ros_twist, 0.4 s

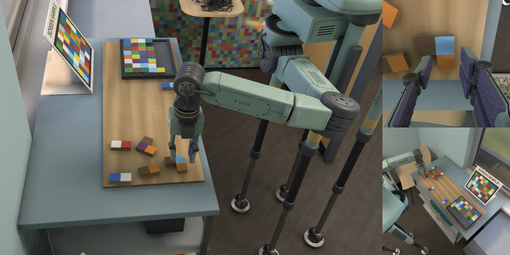R 612 198 62, 0 0 -100, -98 21 0, 38. Base. Camera 943 936 879, -32 -68 -66, -93 35 9

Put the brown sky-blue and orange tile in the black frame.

twist: {linear: {x: 0.005, y: 0.023, z: -0.013}, angular: {x: 0.00, y: 0.00, z: 0.05}}
gripper: {position: 0.038}
cmd_vel: {linear: {x: 0.000, y: 0.000}, angular: {z: 0.000}}
